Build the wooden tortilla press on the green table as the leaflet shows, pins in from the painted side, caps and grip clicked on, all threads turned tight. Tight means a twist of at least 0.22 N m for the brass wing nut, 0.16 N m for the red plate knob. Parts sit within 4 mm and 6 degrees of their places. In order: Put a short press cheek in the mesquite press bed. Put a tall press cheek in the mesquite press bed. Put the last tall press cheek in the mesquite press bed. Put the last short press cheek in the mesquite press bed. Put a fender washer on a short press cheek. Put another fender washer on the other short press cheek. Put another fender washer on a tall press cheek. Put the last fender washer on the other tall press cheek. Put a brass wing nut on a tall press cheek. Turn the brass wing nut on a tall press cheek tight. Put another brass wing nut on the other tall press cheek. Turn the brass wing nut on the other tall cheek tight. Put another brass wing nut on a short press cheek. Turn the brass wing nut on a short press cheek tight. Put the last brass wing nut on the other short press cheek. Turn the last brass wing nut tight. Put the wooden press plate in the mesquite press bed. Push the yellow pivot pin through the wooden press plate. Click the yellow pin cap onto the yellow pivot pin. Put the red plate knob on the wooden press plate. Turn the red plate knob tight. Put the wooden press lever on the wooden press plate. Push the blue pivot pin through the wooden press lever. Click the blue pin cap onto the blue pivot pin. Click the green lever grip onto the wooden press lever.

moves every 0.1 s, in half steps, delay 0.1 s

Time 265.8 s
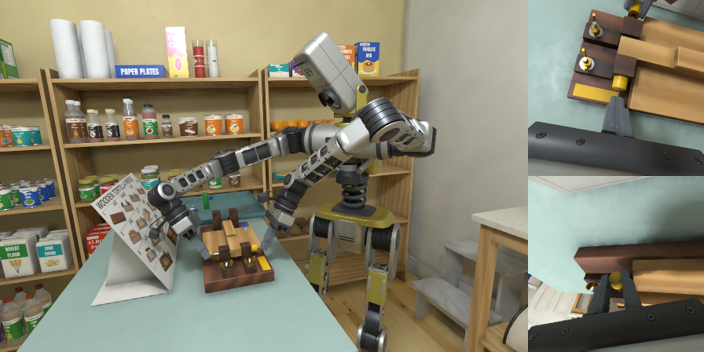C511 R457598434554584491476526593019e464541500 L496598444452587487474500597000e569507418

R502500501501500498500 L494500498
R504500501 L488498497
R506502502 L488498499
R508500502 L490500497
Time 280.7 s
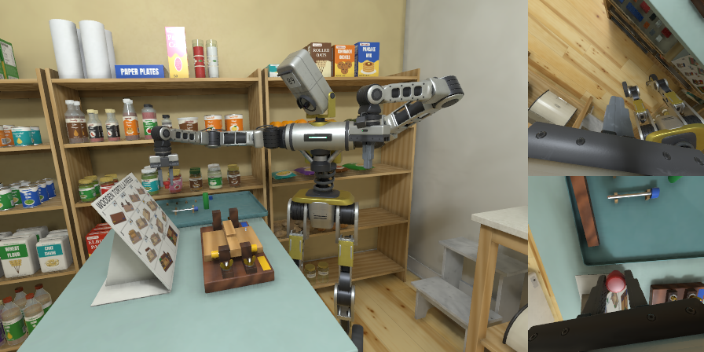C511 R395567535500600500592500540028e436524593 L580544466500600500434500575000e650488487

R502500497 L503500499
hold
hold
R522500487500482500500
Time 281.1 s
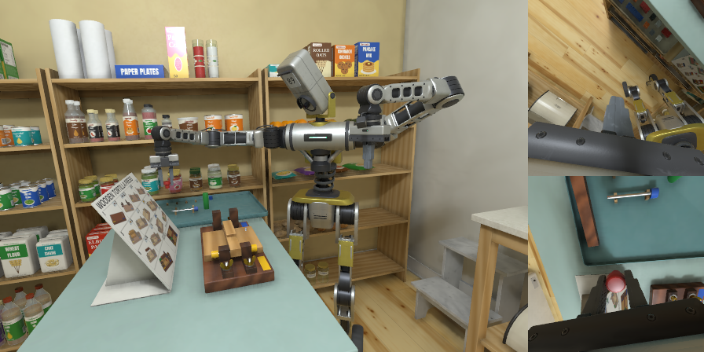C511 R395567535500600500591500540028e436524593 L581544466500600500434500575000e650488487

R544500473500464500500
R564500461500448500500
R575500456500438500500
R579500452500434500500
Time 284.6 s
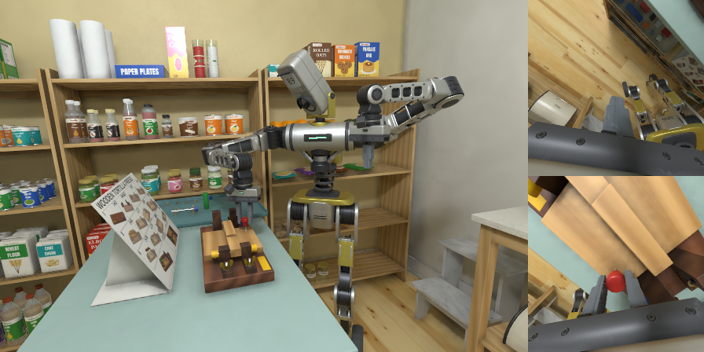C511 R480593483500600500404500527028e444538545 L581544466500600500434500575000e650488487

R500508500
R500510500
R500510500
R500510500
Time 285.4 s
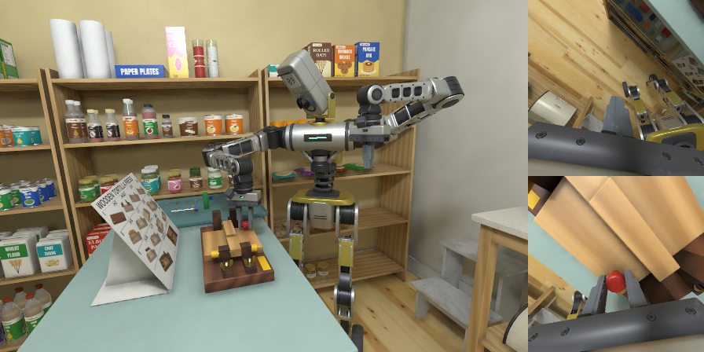C511 R480596483500600500404500527028e444539545 L581544466500600500434500575000e650488487

R500502500500544500500
R500502500500588500500
R500502500500608500500
R500502500500610500500
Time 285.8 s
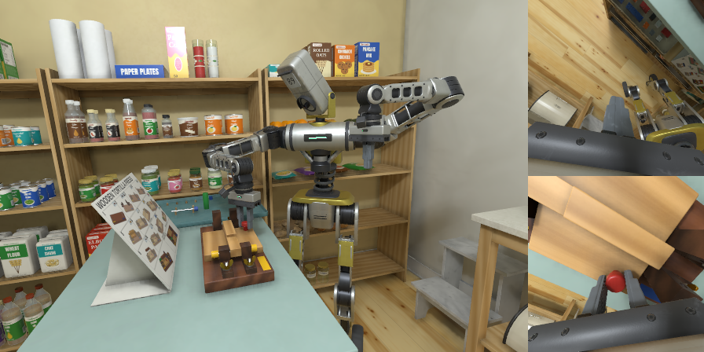C511 R480596483500600500422500563028e445540545 L581544466500600500434500575000e650488487

R500502500500608500500
R499502502499608502500e501504503
R499502502497610501500
R499502502498610499500
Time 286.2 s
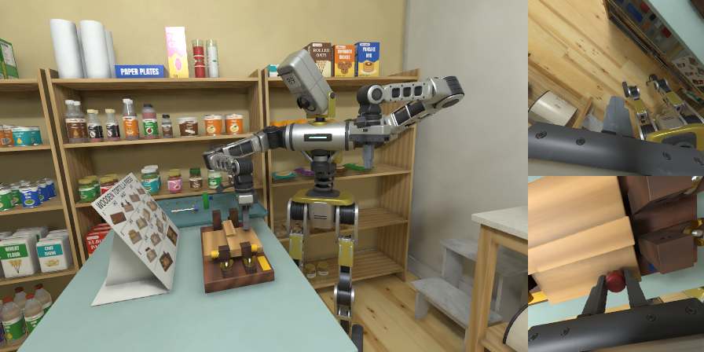C511 R481596483499600500491500600028e445542546 L581544466500600500434500575000e650488487

R499502502498610499500
R499502502498608499500
R499502502500608500500
R499502502500610500500e501508503
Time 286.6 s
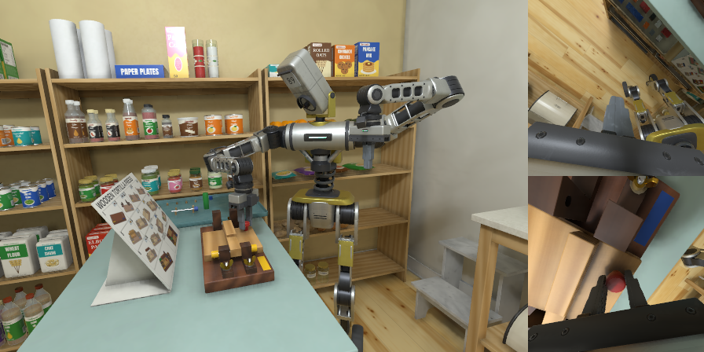C511 R481596483500600500565500576028e446544546 L581544466500600500434500575000e650488487

R499502502500610500500
R499502502500608500500
R499502502500608500500
R499502502500610500500e501508503
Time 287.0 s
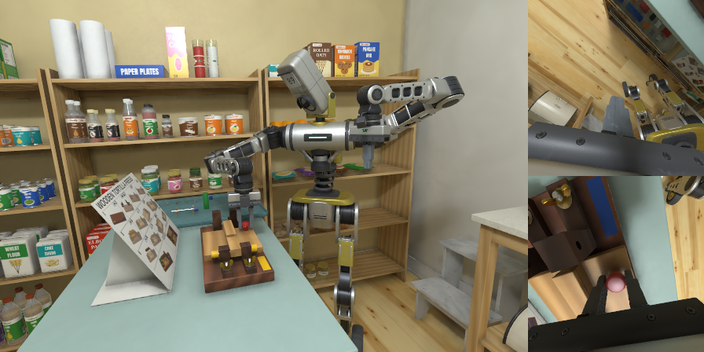C511 R480596483500600500600500506028e446546546 L581544466500600500434500575000e650488487

R499502502500610500500
R499502502500610500500
R499502502499608502500
R499500502499608502500
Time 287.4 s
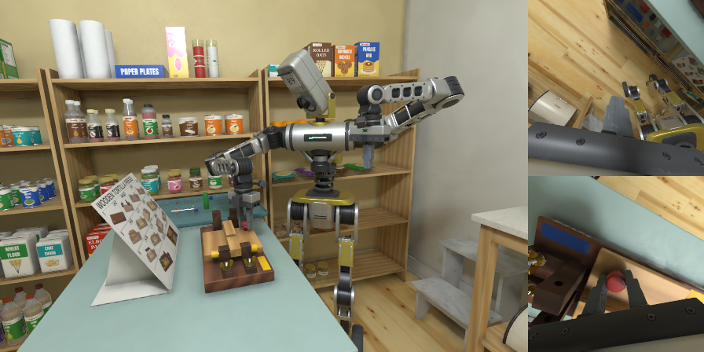C511 R480596483500600500573500432028e447549546 L581544466500600500434500575000e650488487

R499500502498610499500
R499500502498610499500e503510502
R500500500498608499500
R500500500498608499500
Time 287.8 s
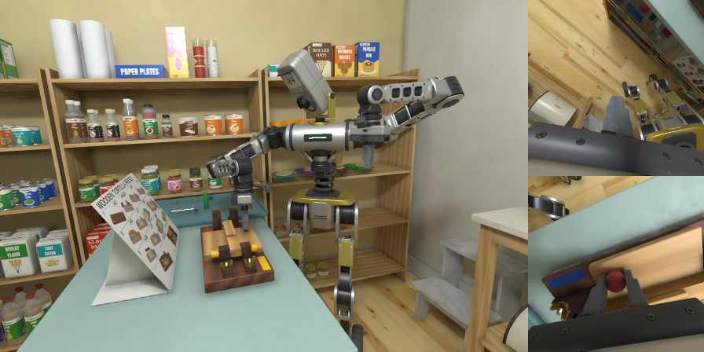C511 R480596483499600500502500400028e448552546 L581544466500600500434500575000e650488487

R500500500498610499500
R500500500497602501500
R500500500497564501500
R500500500497524501510
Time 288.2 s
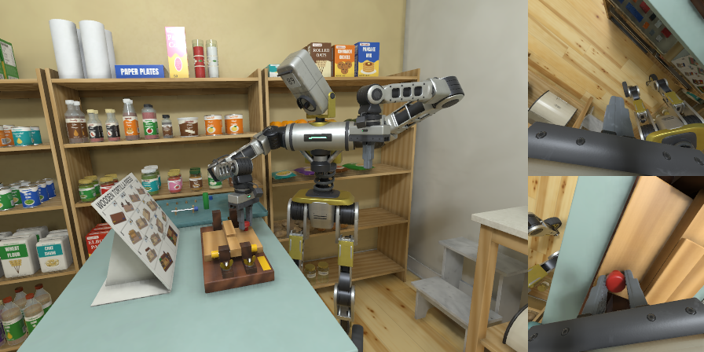C511 R480596483500600500434500425028e450555547 L581544466500600500434500575000e650488487

hold
R500500500499500502500
hold
R500500500500492500500
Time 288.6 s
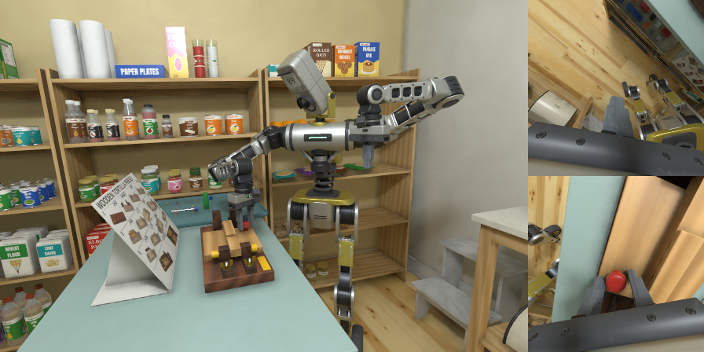C511 R480596483499600500431499428038e450556547 L581544466500600500434500575000e650488487

R500500500500456500500e493486500
R500500500500418500500
R500500500500398500500
R500500500500394500500
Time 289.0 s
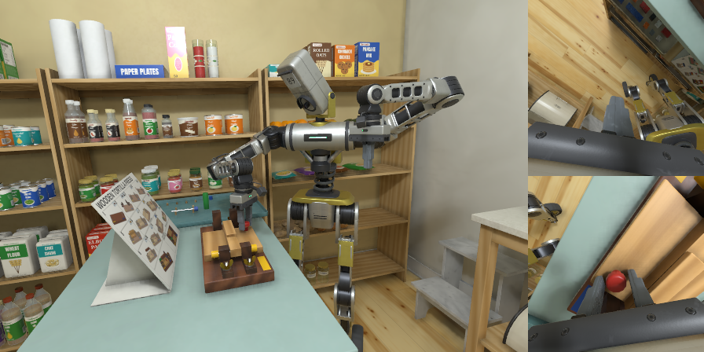C511 R480596483499600500465499406038e449554547 L581544466500600500434500575000e650488487

R500500500502394501500
R500500500502394501500
R500500500500394500500
R500500500500394500500e493482500
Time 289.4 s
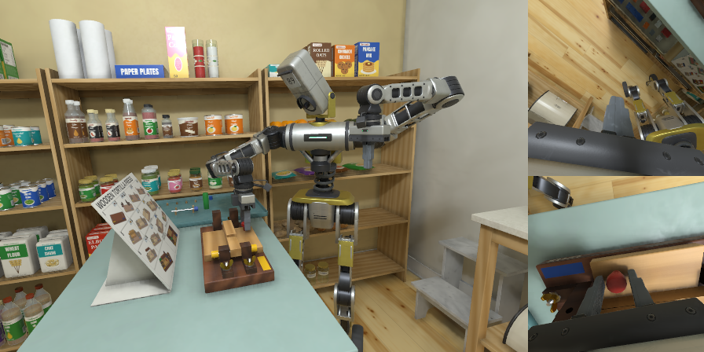C511 R480596483499600500541500409038e448551546 L581544466500600500434500575000e650488487

R500500500502394501500
R500500500502394501500
R500500500500394500500
R500500500500394500500
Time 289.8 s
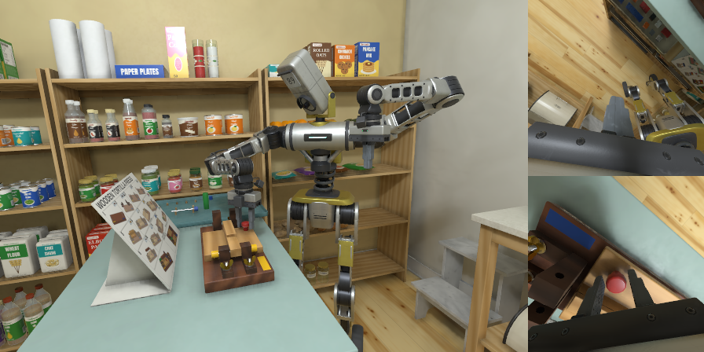C511 R480596483499600500593501464038e447548546 L581544466500600500434500575000e650488487

R500500500500394500500
R500500500502394501500
R500498500502394501500e495482497
R500500500502394501500
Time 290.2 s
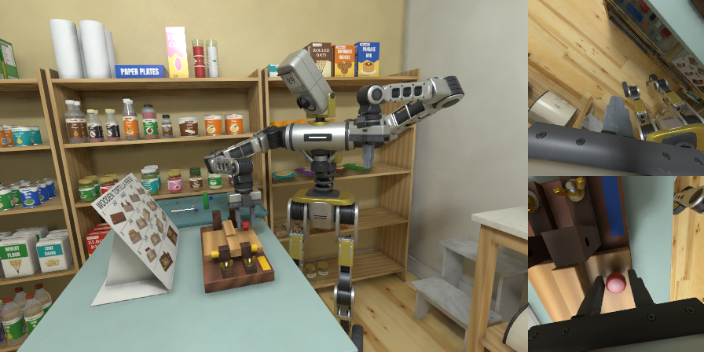C511 R480596483499600500592501540038e446546546 L581544466500600500434500575000e650488487

R498500499500394500500
R500500500500394500500
R500500500500394500500
R500500500502394501500
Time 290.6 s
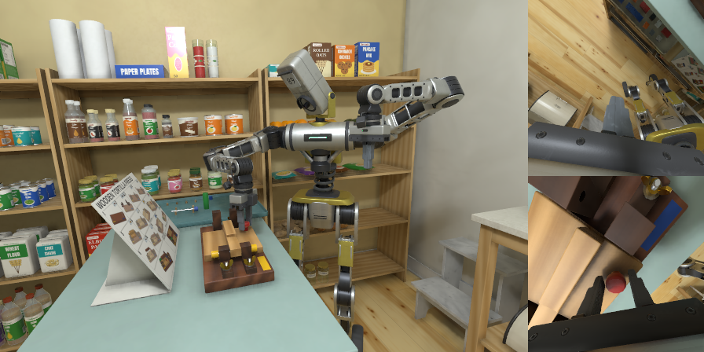C511 R480596483500600500537501593038e445543546 L581544466500600500434500575000e650488487

R500500500500394500500
R501500498500392500500
R500500500500394500500e497484498
R500500500500394500500
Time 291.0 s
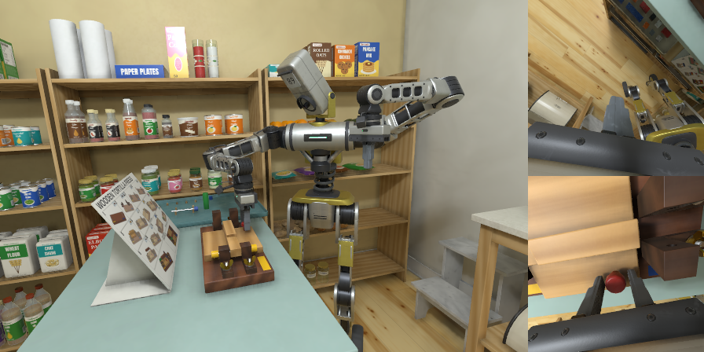C511 R480596483500600500460500592038e445542546 L581544466500600500434500575000e650488487

R500500500500394500500
R500500500502394501500
R500500500502394501500
R500500500500394500500
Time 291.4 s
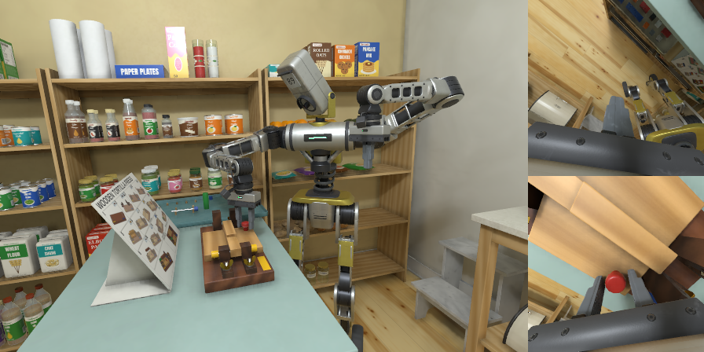C511 R480596483500600500407499538038e445540545 L581544466500600500434500575000e650488487

R500500500500394500500
R500500500500400500500
R500500500500436500500
hold
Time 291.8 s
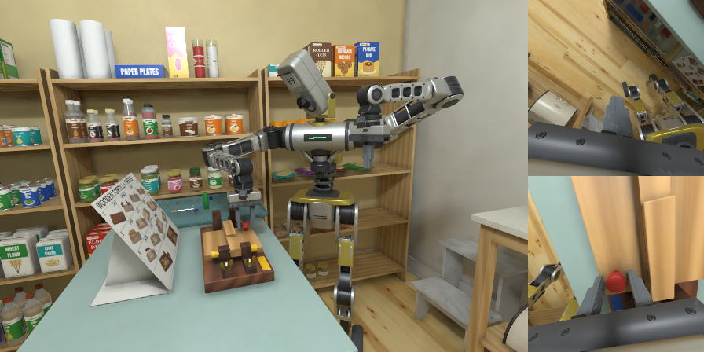C511 R480596483500600500406500466038e444539545 L581544466500600500434500575000e650488487

hold
R500500500500500500500
R500502500500500500462
hold
R500500500
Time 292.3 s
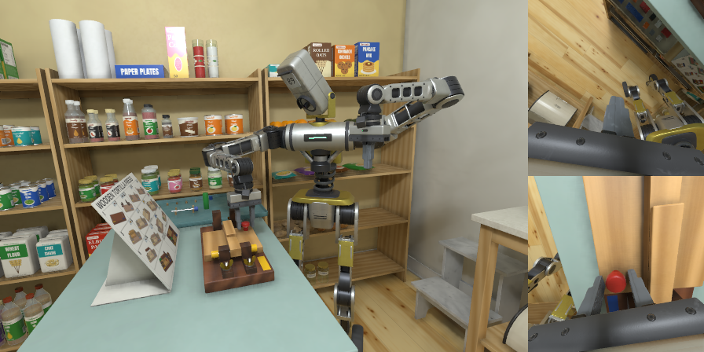C511 R480597483500600500407500462030e444539545 L581544466500600500434500575000e650488487

hold
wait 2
R500500500500544500500e500498500
R500500500500588500500
R500500500498604499500
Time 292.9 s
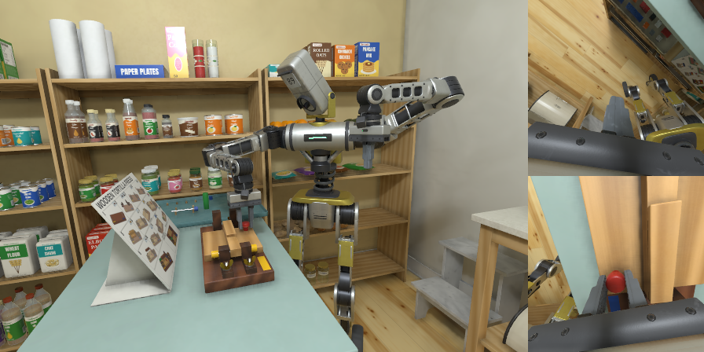C511 R480597483500600500404500473028e444539545 L581544466500600500434500575000e650488487

R500500500498606499500
R500500500500606500500e500502500
R500500500500606500500
R500500500498606499500
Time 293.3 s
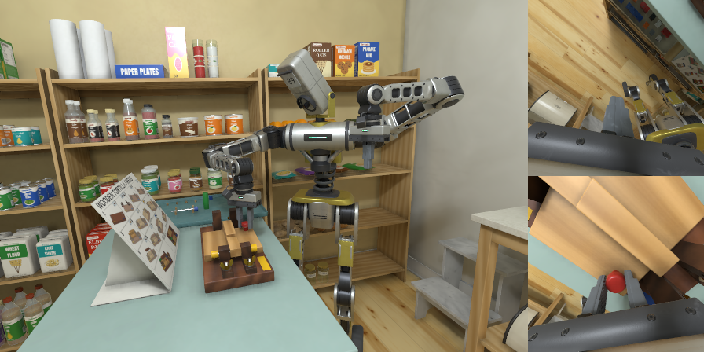C511 R480597483499600500412500548028e445540545 L581544466500600500434500575000e650488487

R500500500498608499500
R500500500498608499500
R498500499498606499500
R498500499498606499500
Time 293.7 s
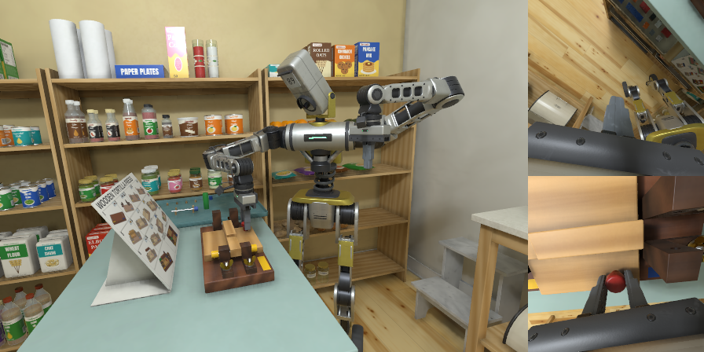C511 R481597483499600500472500596028e445542545 L581544466500600500434500575000e650488487

R499500502498606499500e500504504
R499500502497606501500
R499500502497606501500
R500500500497606501500
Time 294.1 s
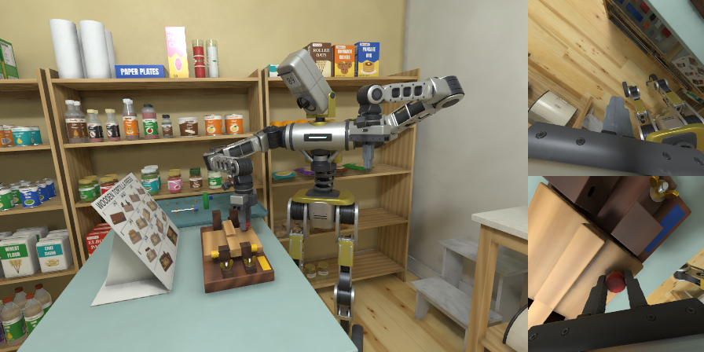C511 R480597483500600500548500588028e445543546 L581544466500600500434500575000e650488487

R499500502499606502500
R499500502499606502500
R499500502499608502500e502506501
R499500502499608502500
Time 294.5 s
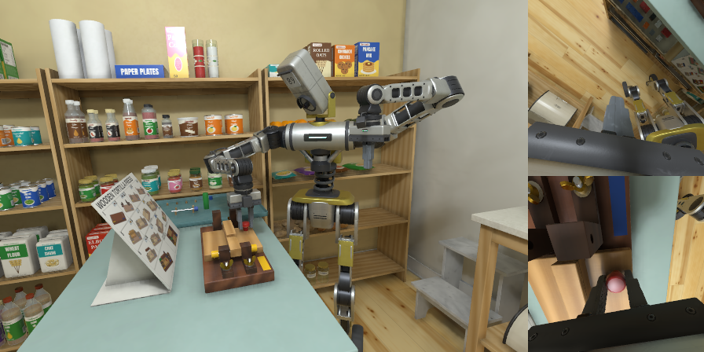C511 R480597483500600500596500529028e446546546 L581544466500600500434500575000e650488487

R499500502499606502500
R499500502500606500500
R500500500500606500500
R500500500500606500500e503508499
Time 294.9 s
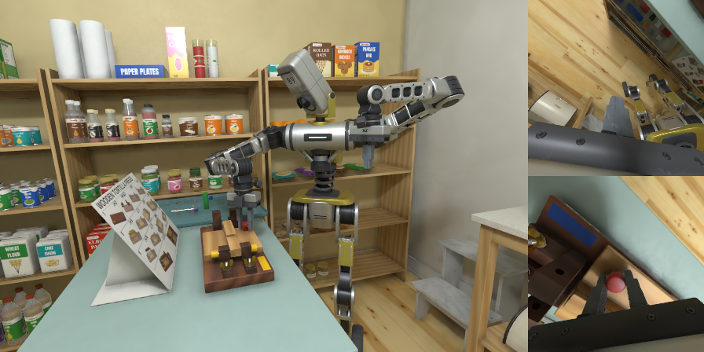C511 R480597483500600500588500453028e447548547 L581544466500600500434500575000e650488487

R500500500500606500500
R500498500500606500500
R500498500500606500500
R500498500500606500500
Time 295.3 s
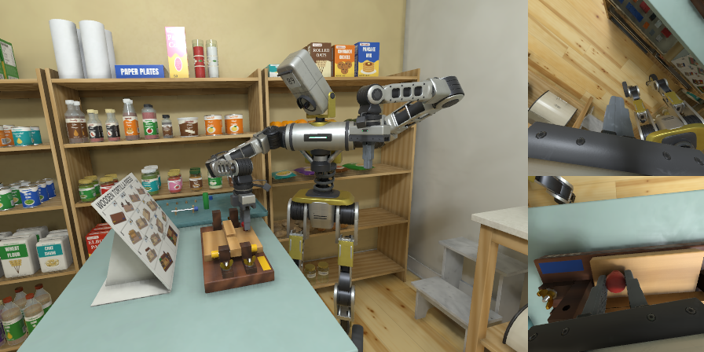C511 R480597483500600500529500404028e448551547 L581544466500600500434500575000e650488487

R500498500498608499500e503510502
R500498500498608499500
R500498500500600500500
R500498500499562502500
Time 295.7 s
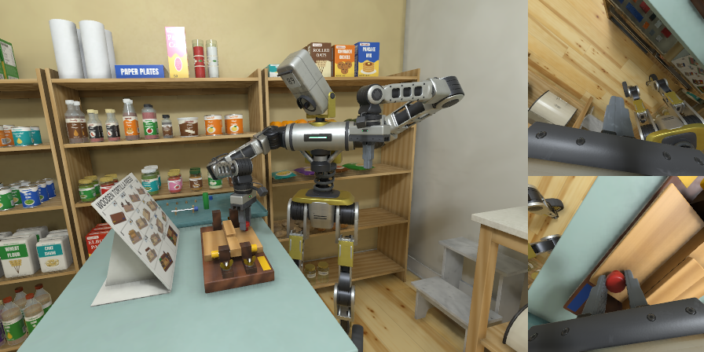C511 R480597483500600500453500412028e449554547 L581544466500600500434500575000e650488487

R500498500499524502510
R500498500500504500500
hold
hold
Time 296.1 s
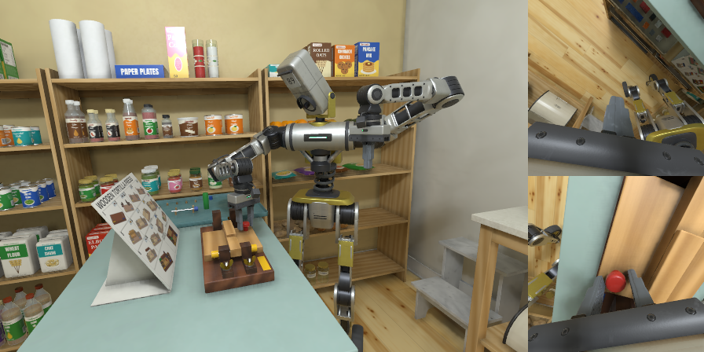C511 R480596483500600500430500428038e450555547 L581544466500600500434500575000e650488487

R500502500500492500500
R500502500500456500500
R500500500500418500500
R500500500500398500500
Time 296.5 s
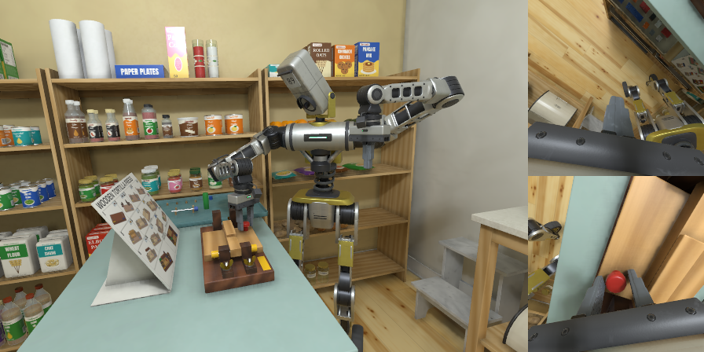C511 R480597483500600500440500420038e449555547 L581544466500600500434500575000e650488487

R500500500500394500500e491480499
R500500500500394500500
R500500500500394500500
R500500500500394500500
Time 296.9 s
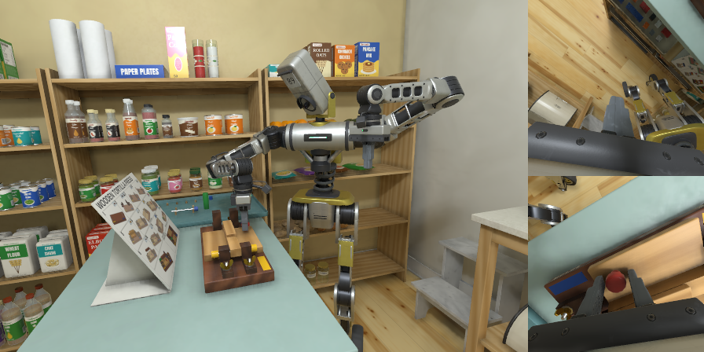C511 R480597483500600500512500401038e448551547 L581544466500600500434500575000e650488487

R500500500502394501500
R500498500502394501500
R502500501500394500500
R500500500500394500500e493482500
